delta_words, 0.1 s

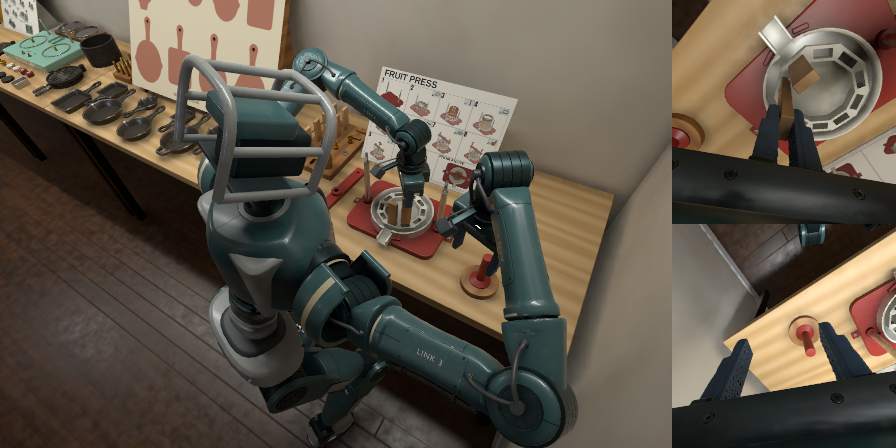R 208 603 408, 0 100 1, -60 -1 80, 69. L 127 749 688, 1 100 2, -5 -1 100, 11. Base. Camera 896, -6 77 64, 100 8 0

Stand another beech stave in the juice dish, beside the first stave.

R right 0 L down 3 away 1 tipnear 1 close 11 B500500500
